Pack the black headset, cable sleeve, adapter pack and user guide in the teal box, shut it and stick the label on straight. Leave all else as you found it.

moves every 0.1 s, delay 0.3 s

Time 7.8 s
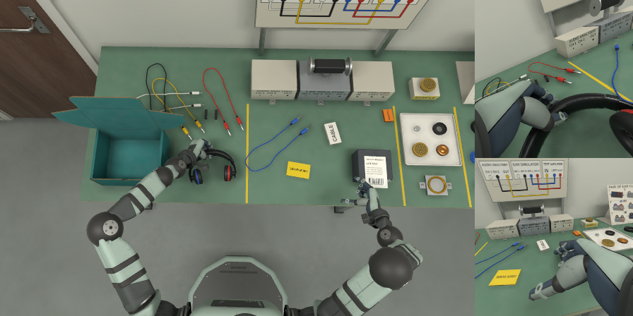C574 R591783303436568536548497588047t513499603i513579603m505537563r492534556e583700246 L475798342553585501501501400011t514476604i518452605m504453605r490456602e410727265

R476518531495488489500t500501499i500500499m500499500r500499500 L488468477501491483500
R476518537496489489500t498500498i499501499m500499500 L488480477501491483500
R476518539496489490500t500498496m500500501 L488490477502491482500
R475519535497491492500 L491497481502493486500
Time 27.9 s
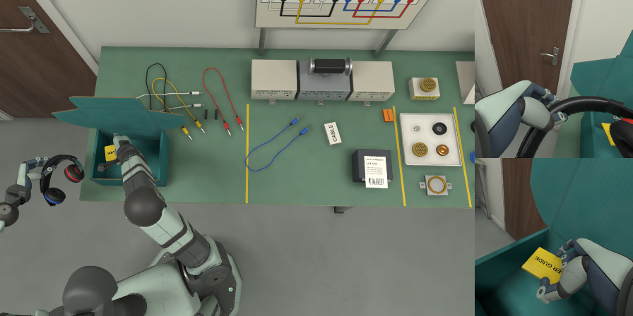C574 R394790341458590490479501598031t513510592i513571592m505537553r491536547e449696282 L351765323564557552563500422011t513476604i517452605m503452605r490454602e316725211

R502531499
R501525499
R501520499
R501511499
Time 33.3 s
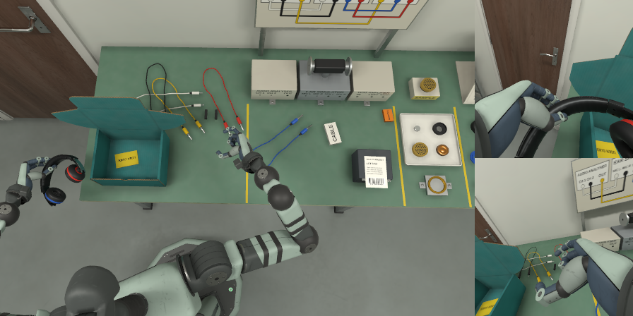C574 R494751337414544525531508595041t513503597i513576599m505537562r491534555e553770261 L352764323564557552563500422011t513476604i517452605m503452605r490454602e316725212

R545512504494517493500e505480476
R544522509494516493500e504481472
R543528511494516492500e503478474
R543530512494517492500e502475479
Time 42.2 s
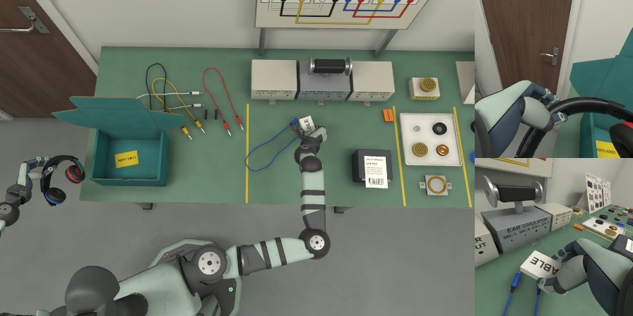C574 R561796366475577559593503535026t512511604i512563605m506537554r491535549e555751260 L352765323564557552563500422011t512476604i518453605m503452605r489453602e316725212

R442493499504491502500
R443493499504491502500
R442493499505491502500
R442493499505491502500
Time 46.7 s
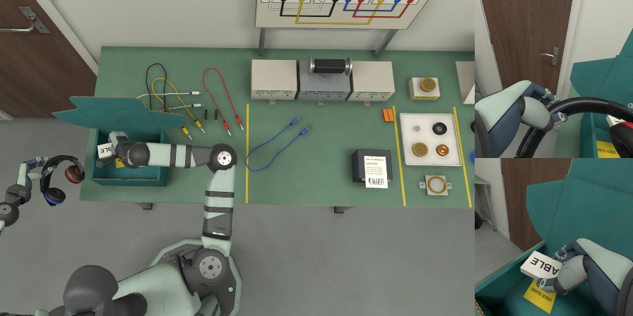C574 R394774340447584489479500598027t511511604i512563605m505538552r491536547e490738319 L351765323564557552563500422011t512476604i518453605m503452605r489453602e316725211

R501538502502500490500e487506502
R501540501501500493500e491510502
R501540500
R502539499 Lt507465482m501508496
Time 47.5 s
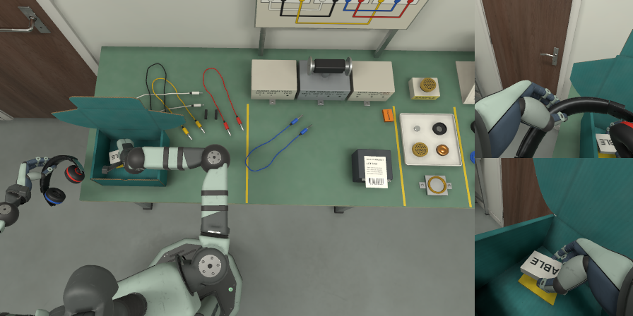C574 R394800341459591491479501598027t511511604i512563605m505538552r491536547e485745320 L351765323564557552563500422011t513476604i518453605m504452605r489454602e316725211

R501511499
hold
hold
hold
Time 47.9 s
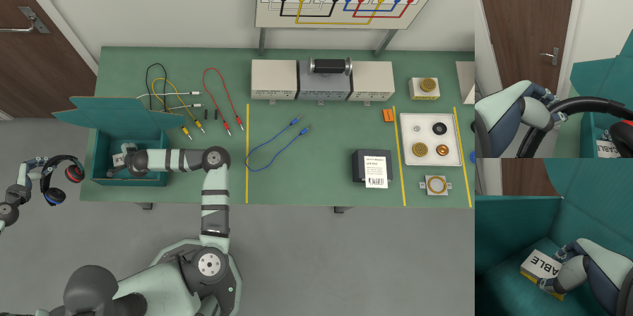C574 R394808341459591491479501598027t511511604i512563605m505538552r491536547e485750320 L351765323564557552563500422011t513476604i518453605m504452605r489454602e316725211

Rt501514498i503487498
Rt500505500i501496500
Rt500499500i499500500
Ri499500500
Ri499501500
Rt500499500
Rt500497500i500503500
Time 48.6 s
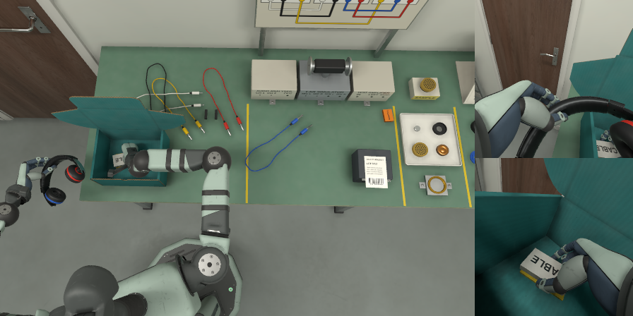C574 R394808341459591491479501598029t512510604i512565605m505538552r491536547e485750320 L351765322564557552563500422011t513476604i518453605m504452605r489454602e316725211

Rt500494500i500508500m500499503r500499502
Ri501508500m500498506r500499504
Rt501498500m500499507r500499504
R501499499i501502500m500499506r500499505
Rt501501500m500500504r500499504
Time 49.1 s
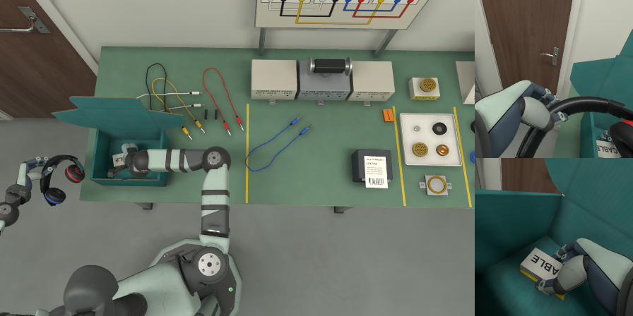C574 R394809341459591491479501598037t512505604i511571605m506537555r491535549e485750320 L351765323564557552563500422011t513476604i518453605m504452605r489454602e316725211

Rm500500503r500499504
hold
Lt505465482i499522488m500507497r501503499
hold
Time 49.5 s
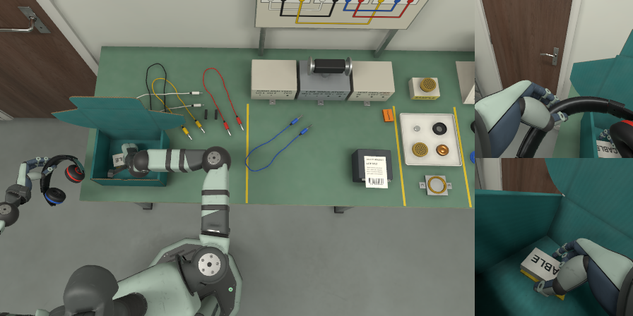C574 R394809341459591491479501598038t513505604i512573605m505536561r491534554e485750320 L351765323564557552563500422011t513476604i518453605m504452605r489454602e316725211

hold
R501483499501500500500 L496499476500506500500
R500465500e498483499 L492499454500513500500
R499450498501499500500e498476498 L489499441500516500500
R499446497e498475497 L490499441500517500500
R501446498499500503500 L491500443499517500500
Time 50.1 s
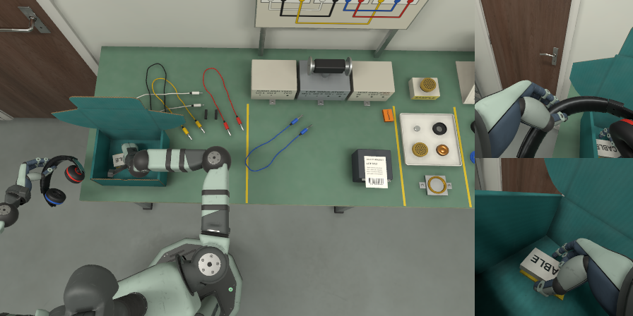C574 R394802342459591491479500598037t513505604i512573605m505536562r491534556e485746320 L350765314568557546556500417011t513476604i517452605m504452605r490454602e314730202

R504452498498501507500 L492499449499516500500
R514462497498501510500 L496499467500511500500
R526472496499502512500
R542483499500505511500 L502499498
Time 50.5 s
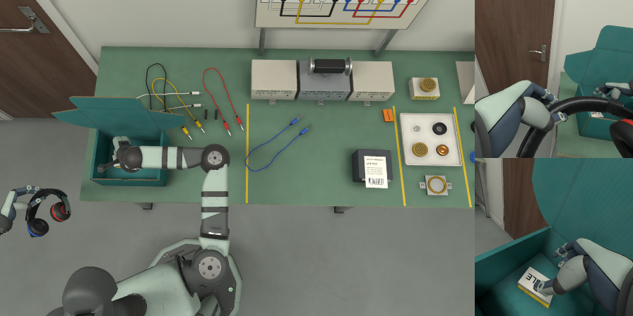C574 R394783340456589491479500598037t513505604i512573605m505536562r491534556e487736319 L346765293576557531538500408011t513476604i517452605m504452605r490454602e314745183

R554491502500506508500
R558494502501507506500e558512481
R559494501501507506500e558515475
R559495501501507506500e556516469
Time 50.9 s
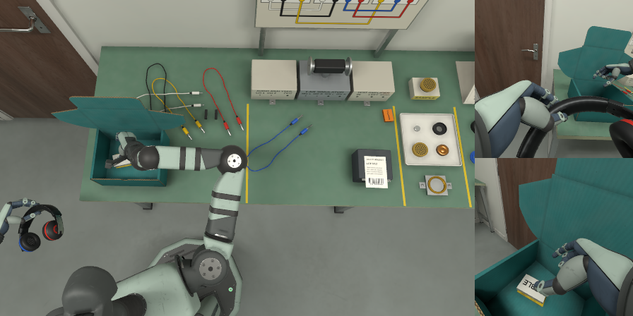C574 R406772340443582492484498599037t513505604i512573605m505536562r491534556e506737315 L346765287578557526532500405011t513476604i517452605m504452605r490454602e314748181

R559495502501507506500
R559494502501507506500
R558494502501506506500
R559494502501506506500
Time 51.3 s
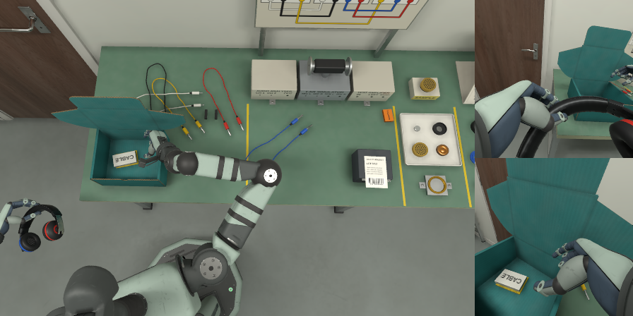C574 R430770341435576500494495600037t513505604i512573605m505536562r491534556e530743302 L346765287578557526532500405011t513476604i517452605m504452605r490454602e314748181

R559494502501507506500
R558494502501507506500
R557495503501507506500
R553497506501508505500e514510458
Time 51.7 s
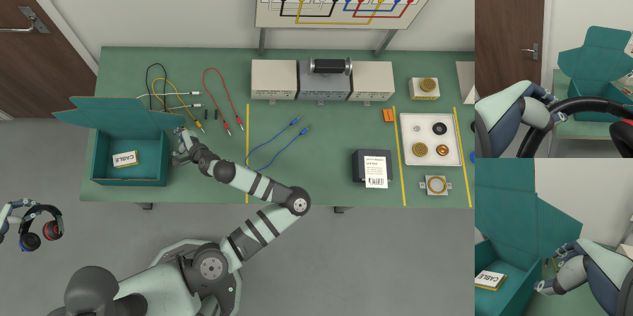C574 R455768343429570507504494600037t513505604i512573605m505536562r491534556e548750281 L346765287578557526532500405011t513476604i517452605m504452605r490454602e314748181

R546500510500510504500e508505470
R535506518500513503500e504501484
R522511525500515503500
R511515532500517502500
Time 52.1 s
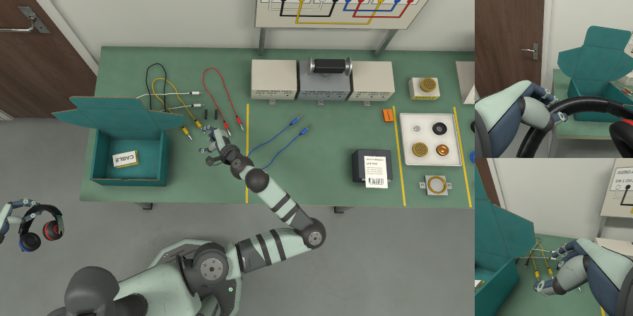C574 R477766346425564517516493598037t513505604i512573605m505536562r491534556e554754263 L346764287578557526532500405011t513476604i517452605m504452605r490454602e314748181

R505516536500519501500
R503515536500520501500
R503512534500520502500
R505509532500520503500
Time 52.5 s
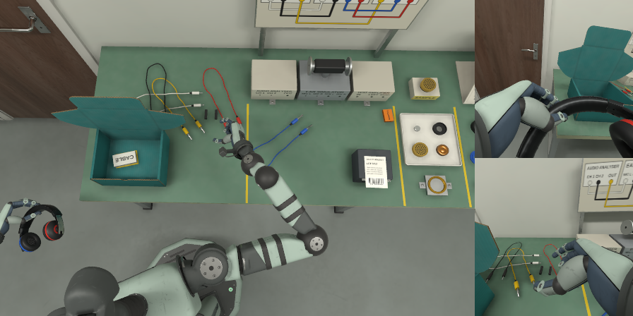C574 R486771358428561533537495593037t513505604i512573605m505536562r491534556e553753268 L346765287578557526532500405011t513476604i517452605m504452605r490454602e314747181

R506506531500520503500
R506505530500520503500
R506504527500519503500 Lt504465483i500521489r500503499
R504502517501513502500
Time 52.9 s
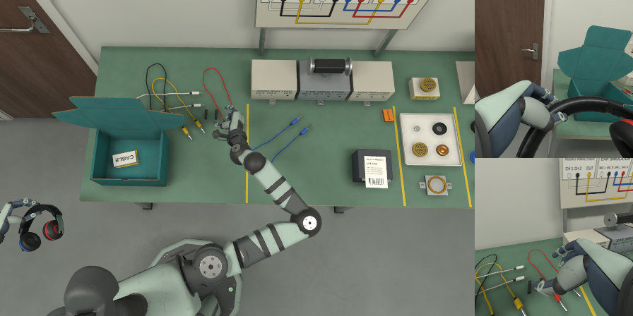C574 R488776373438559551562497578037t513505604i512573605m505536562r491534556e548751280 L346765287578557526532500405011t513476604i517452605m504452605r490454602e314748181

hold
hold
hold
R500499499
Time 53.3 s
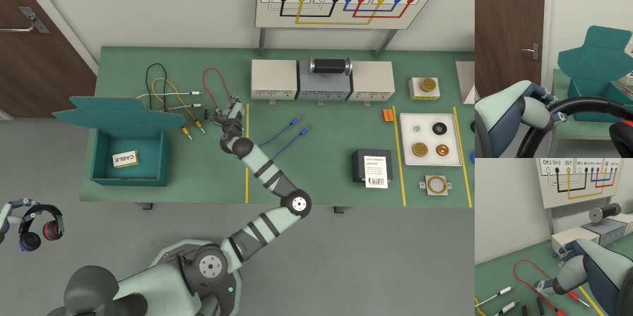C574 R490777383449557564578500563037t513505604i512573605m505536562r491534556e543750289 L346765287578557526532500405011t512476604i517452605m504452605r489453602e314748181

hold
L499500499
R499499500 L499499499
hold
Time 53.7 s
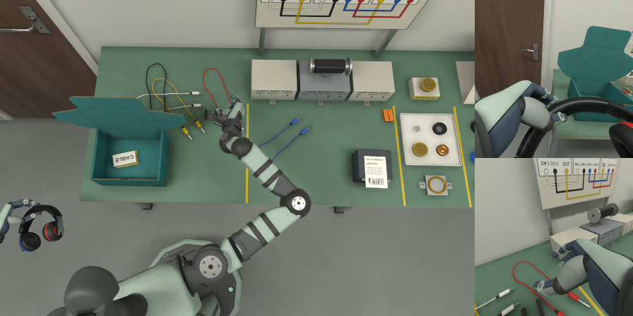C574 R490777383449557564578499563037t513505604i512573605m505536562r491534556e543750289 L346765287578557526532500405011t512476604i517452605m504452605r489453603e314748181

R500499499 L500499499
hold
hold
B500497498
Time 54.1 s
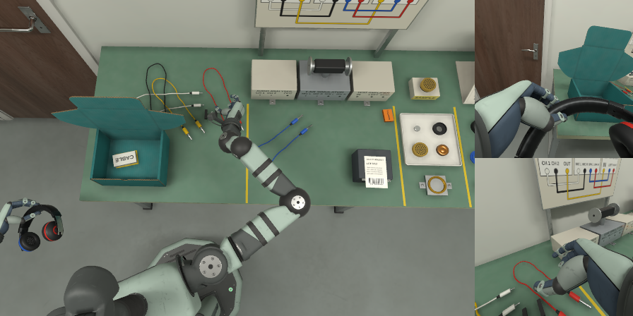C574 R490777383449557564578499563037t513505604i512573605m505536562r491534556e543750289 L345765287578557526532500405011t512476604i517452605m504452605r489453603e314748181

B500490492
B499479483
L504498500499500501500 B498467474
R506502501499500501500 B497456466
B496447459
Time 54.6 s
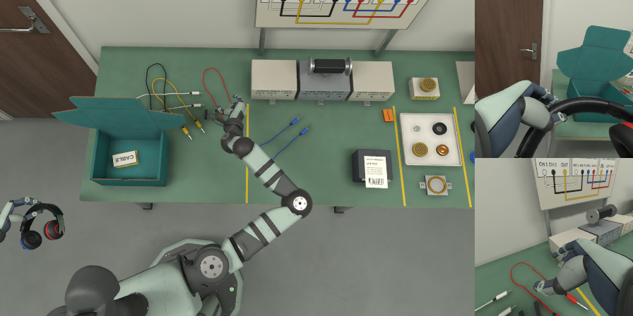C574 R496776383451557566579499561037t513505604i512573605m505536562r491534556e548750288 L350765290579556525530500405011t512476604i517452605m504452605r489453603e317748185

B495440453
B494436450
B494434448
B494434448
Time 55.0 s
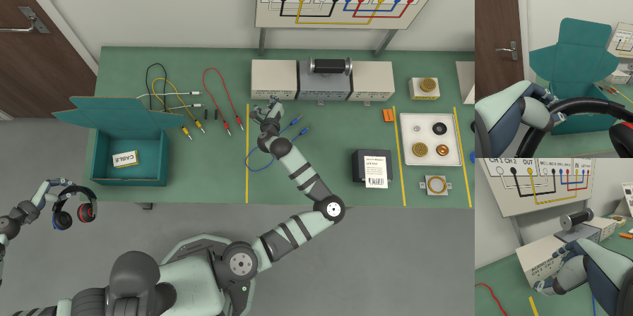C574 R537777383458557570586500551037t513505604i512573605m505536562r491534556e576750282 L381765307580558515519500402011t512476604i517452605m504452605r489453603e335747206

Lt506465483r500504498 B495436449
B495440452
B496446456
B496453462
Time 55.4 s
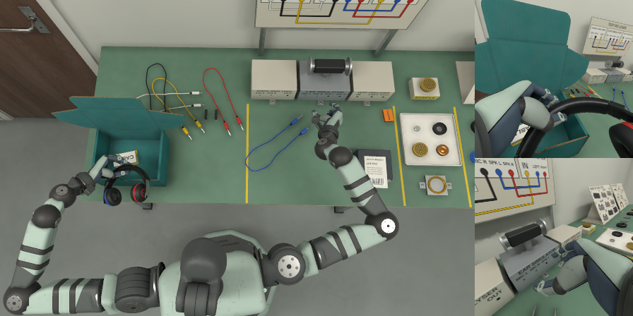C574 R589777374469557576592500538037t513505604i512573605m505536562r491534556e612750269 L423765323582558503504500400011t512476604i517452605m504452605r489453603e363748230

B497462470
B498473479
B500485488
hold
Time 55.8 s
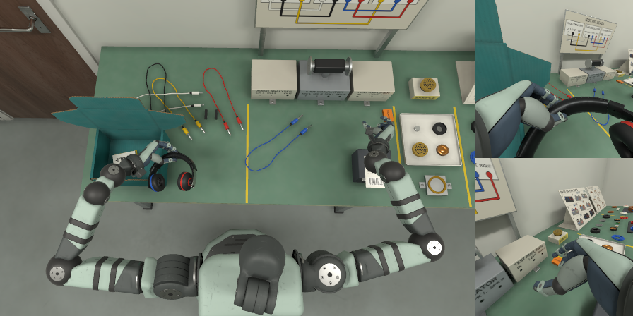C574 R626778363477557579596500527037t513505604i512573605m505536562r491534556e637750256 L456764331581558494492500400011t512476604i517452605m504452605r489454602e385748245

hold
hold
hold
hold
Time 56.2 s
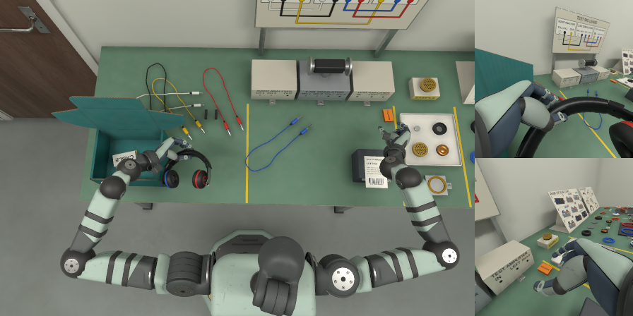C574 R632777361479557579597500525037t513505604i512573605m505536562r491534556e642750254 L461765332581557492490500400011t512476604i517452605m504452605r489453602e389748248

hold
hold
hold
R512512510497504499500t500501500i500498500
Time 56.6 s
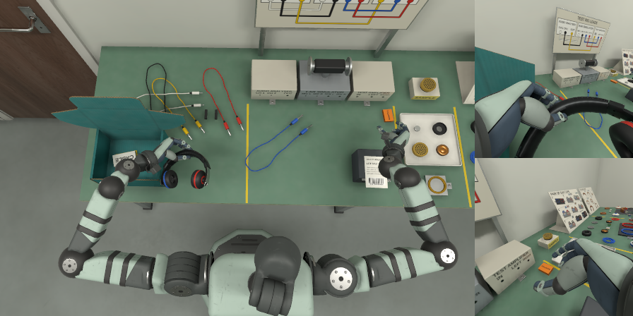C574 R632777361479557579597500525037t513505604i512573605m505536562r491534556e642750253 L461765332581558492490500400011t512476604i517452605m504452605r489453602e389747248

R525525520493507499500i500499500
R531532526491509499500t500506500i500494500r500500499
R531532526491509499500t500501500i500498500r501500500
R527532524492508499500t500502500i500498500
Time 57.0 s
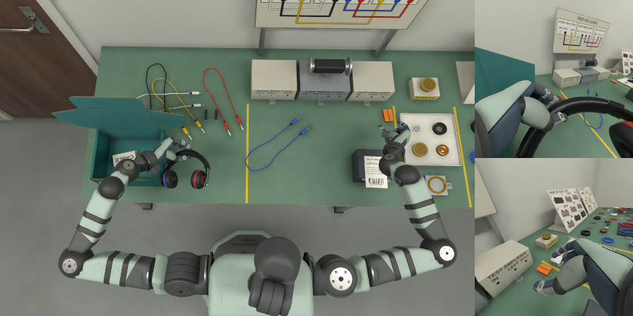C574 R637782365484561577598500521037t513505604i512572605m505536562r491534556e641750258 L461765332581557492490500400011t512476604i517452605m504452605r489453602e389747248

R520532520494507499500t500501500
R511533517497504499500
R504532513r499500500
R501521507
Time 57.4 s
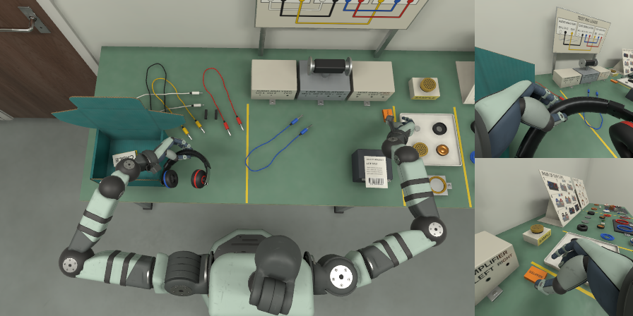C574 R648796375493570571600501509032t513508604i512570605m505536562r492534555e635751272 L461765332581557492490500400011t512476604i517452605m504452605r489453602e389748248

hold
hold
hold
hold
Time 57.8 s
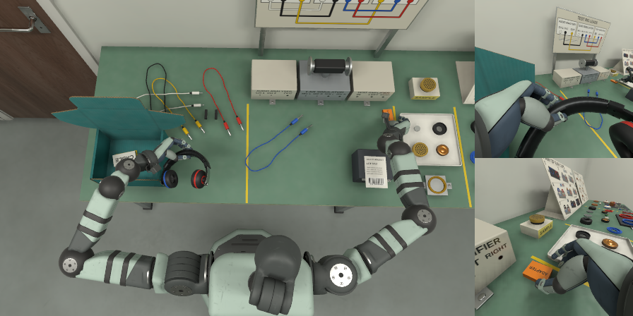C574 R650806379494571570600501508032t513509604i512570605m505536562r491533555e633754277 L461765332581557492490500400011t512476604i517452605m504452605r489453602e389748248

hold
R500499499
hold
R500498498
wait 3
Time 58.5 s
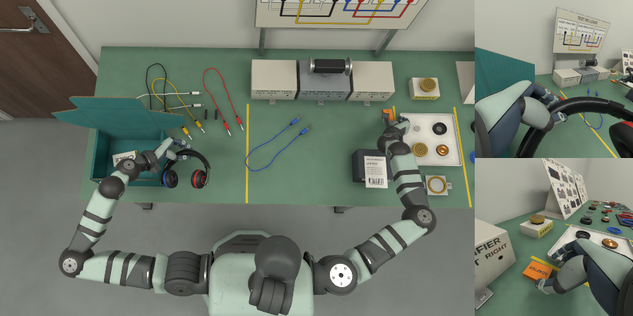C574 R650805379494571571600501508032t513509604i512570605m505536562r491533555e633754277 L461765332581557492490500400011t512476604i517452605m504452605r489453602e389748248

R498503509500501500500
R496507517500502500500
R496511515499502500500
R498512507
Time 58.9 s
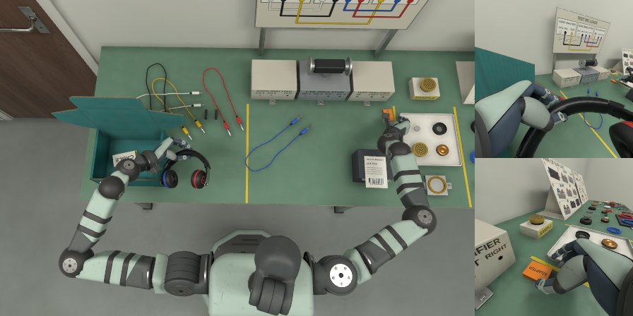C574 R650806380494571571600501508032t513509604i512570605m505536562r491533555e632754278 L461765332581557492490500400011t512476604i517452605m504452605r489453602e389748248

R500508500
hold
hold
hold
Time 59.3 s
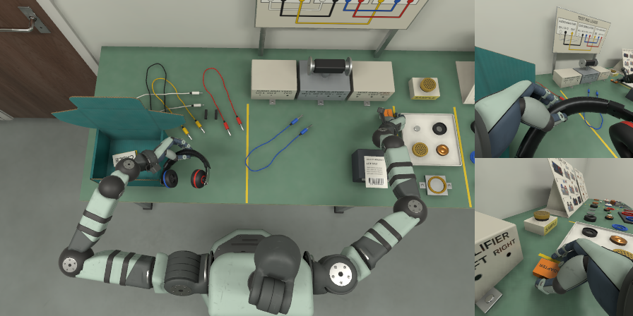C574 R648810385495571570600501506032t513509604i512570605m505536562r491533555e628755284 L461765332581557492490500400011t512476604i517452605m504452605r489453602e389748248

Rt500502500i500498500
Rt500505500i500495500
Ri500495500
R500499499t500505500i500495500
Rt500504500i500495500
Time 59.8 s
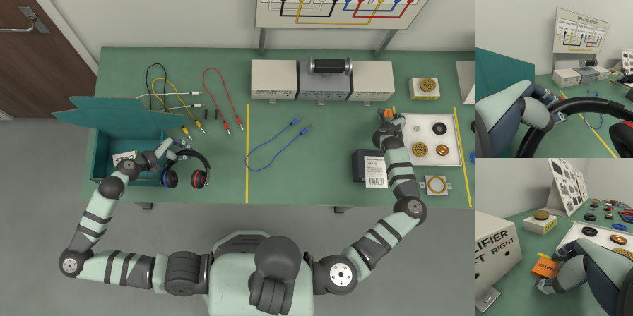C574 R648810385495571570600501506030t513510604i512569605m505536562r491533555e628756283 L461765332581557492490500400011t512476604i517452605m504452605r489453602e389748248

Rt500504500i500495500
Rt500504500i500495500
Rt500504500i500495500
Rt500502500i501497500
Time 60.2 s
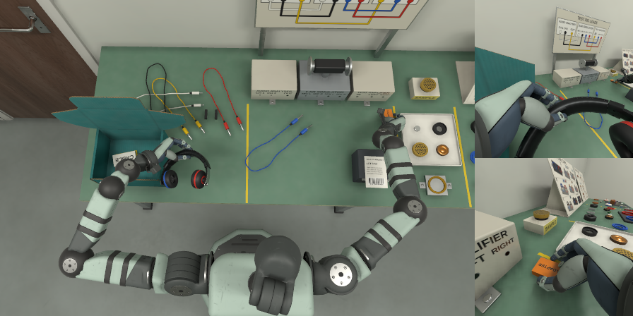C574 R648810385495571570600501506022t513515604i513562605m505536562r491533555e628756283 L461765332581557492490500400011t512476604i517452605m504452605r489453602e389748248

Rt500508498i501491498m500500499r500501499
Rt501515497i502485496m500500497r500500497
Rt501517496i502484495
Rt501518496i502483495m500500497r500500498
Rm500500497r500500498
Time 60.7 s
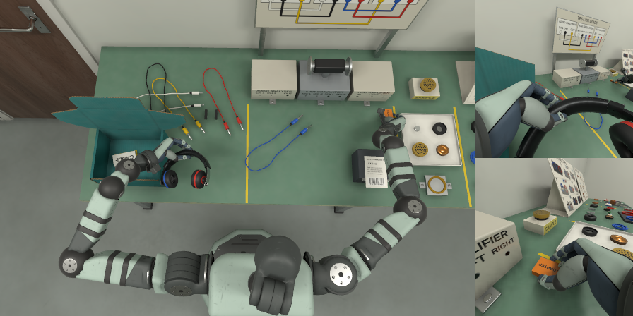C574 R648810385495571570600501506018t513517604i513560605m506536562r491534555e628756283 L461765332581557492490500400011t512476604i517452605m504452605r489453602e389748248

Rr500500498
Rm500500497r500500498
hold
R500497499m500500497r500501498
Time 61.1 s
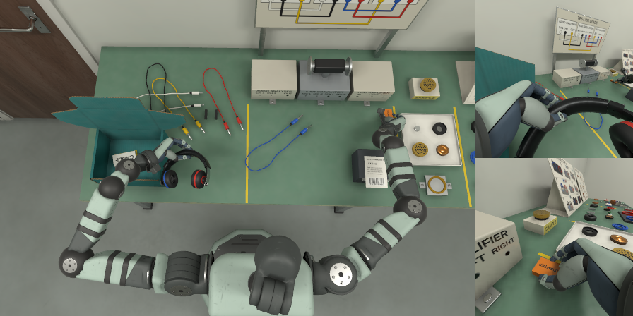C574 R648810385495571570600501506017t513518604i512559605m506536558r491534552e628756283 L461765332581557492490500400011t512476604i517452605m504452605r489453602e389748248

R500484499 L500499500
R497470498501499501500e505494495
R487465495502495501500m500501499r500501498e508490489
R475470492502491501500e510490487 L500499499
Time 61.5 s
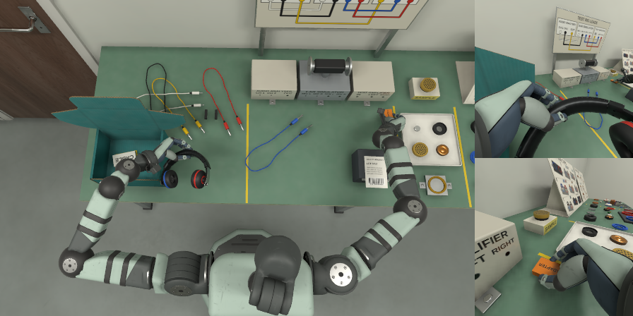C574 R648808385495571570600501506017t513518604i512559605m506536554r491535549e629755283 L461765332581557492490500400011t512476604i517452605m504452605r489453602e389747248

R463474490502486502500e511492484
R454479488503482502500e511495480
R449481487504480502500e511499480
R448481486504480503500
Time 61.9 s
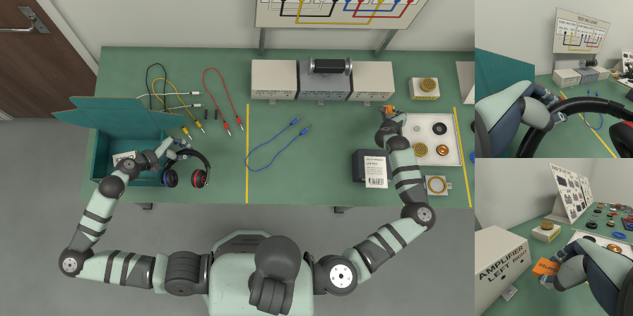C574 R639795382486569571598502518018t513518604i512559605m506537553r491535548e633751277 L461765333581557492490500400011t512476604i517452605m504452605r489453602e389747248

R448480487503480503500
R448480488503480502500
R448480488503480502500
R449480487503480502500
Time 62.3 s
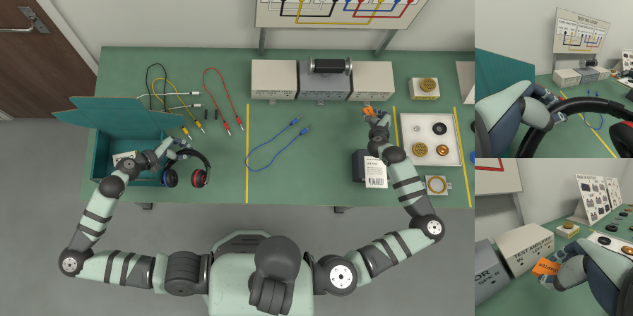C574 R614786376461564566588504548018t513518604i512559605m506537553r491535547e637750269 L461765333581557492490500400011t512476604i517452605m504452605r489453602e389747249

R449480487503480502500
R448481487503480502500
R447481488502480502500
R447480488502480501500
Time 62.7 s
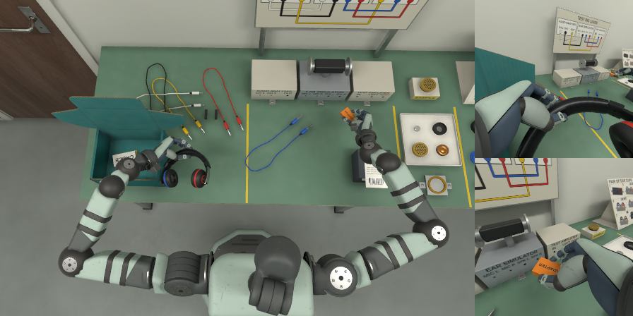C574 R594779371445561557573503568018t513518604i512559605m506537553r491535547e637748267 L461765333581557492490500400011t512476604i517452605m504452605r489453602e389747249

R448480488502480501500e494497513
R448480488502479501500
R448481488502479501500
R451481489502481501500
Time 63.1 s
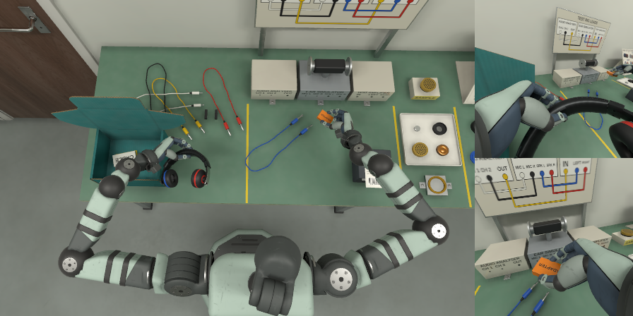C574 R572771366430559540550501586018t513518604i512559605m506537553r491535547e636746271 L461765333581557492490500400011t512476604i517452605m504452605r489453602e389747249

R469487493501489501500
R489495497
L501499498
hold
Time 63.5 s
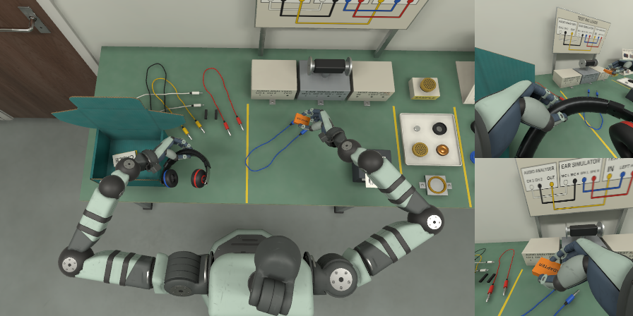C574 R553765362421557523528500596018t513518604i512559605m506537553r491535547e632744277 L461765333581557492490500400011t512476604i517452605m504452605r489453602e389747249

R501499499500499500500
hold
hold
L501498498
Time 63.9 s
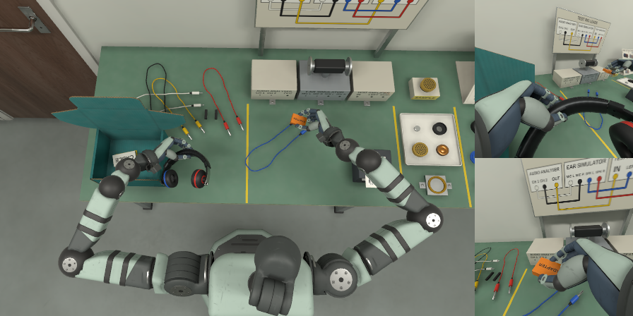C574 R553764362421557522527500596018t513518604i512559605m506537553r491535547e632744277 L461765333581557492490500400011t512476604i517452605m504452605r489453602e389747248

hold
hold
hold
B500502500
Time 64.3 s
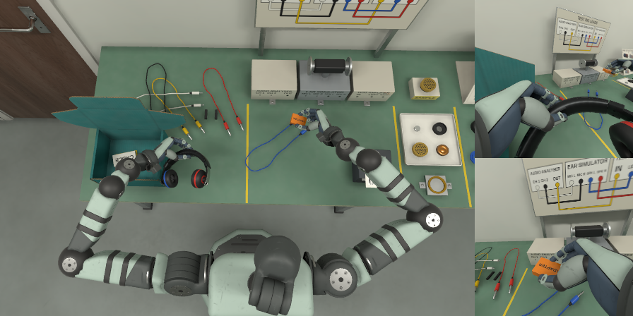C574 R552764362421557522527500596018t513518604i512559605m506537553r491535547e632743277 L461764332581557492490500400011t512476604i517452605m504452605r489453602e389747248

B498508500
B496517500
B494526500
B492535500
B490542500
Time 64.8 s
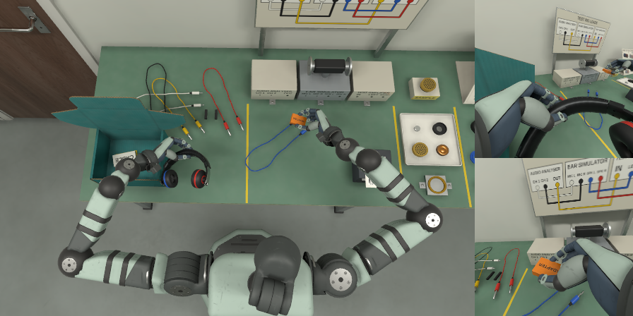C574 R551765362421557522527500596018t513518604i512559605m506537553r491535547e629743276 L460764332581558492490500400011t512476604i517452605m504452605r489453602e386747248

B489549500
B487556500
B486561499
B485565499
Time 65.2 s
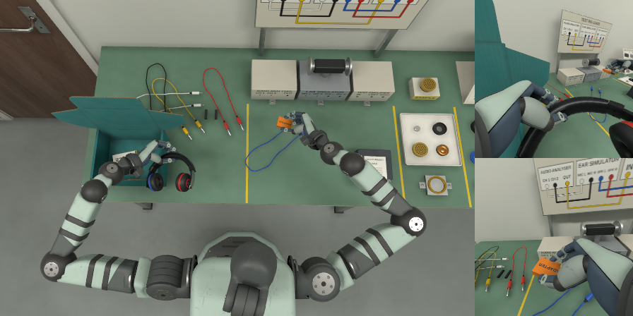C574 R535764358421557522527500596018t513518604i512559605m506537553r491535547e612743273 L444764328581557492490500400011t512476604i517452605m504452605r489453602e369747244

R499499498 B484568500
B484570500
B484571500
B484569500
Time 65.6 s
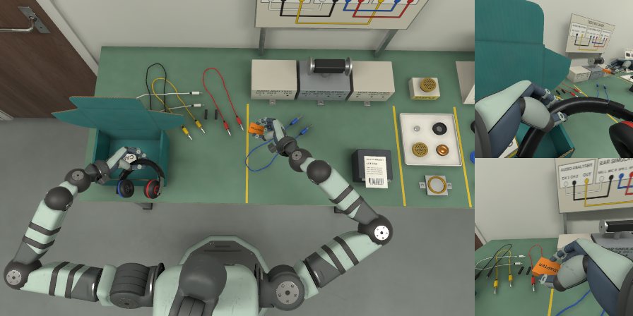C574 R510764352421557522527500596018t513518604i512559605m506537553r491535547e586743266 L419764323581558492490500400011t512476604i517452605m504452605r489453602e343747238

B484568500
B485565500
B486561500
B487555500
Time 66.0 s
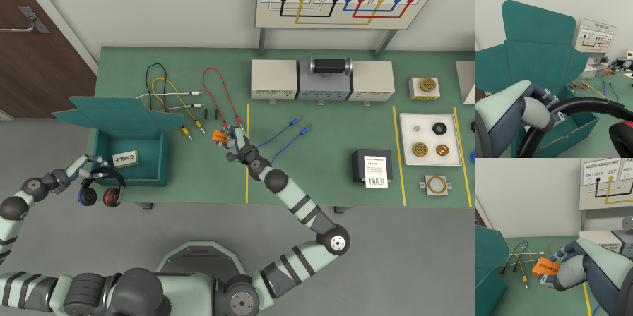C574 R480764345421557522527500596018t513518604i512559605m506537553r491535547e556744260 L389765316582557492490500400011t512476604i517452605m504452605r489453602e313747232

B489549500
B490542500
B492535500
B494526499
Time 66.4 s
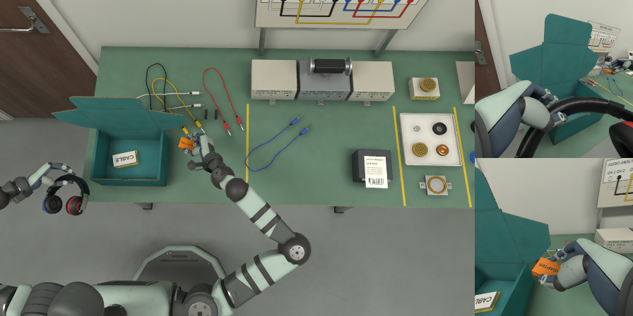C574 R455764339421557522527500596018t513518604i512559605m506537553r491535547e533744254 L364765310582557492490500400011t512476604i517452605m504452605r489453602e290747226

B496517500
B498508500
L503499499
hold
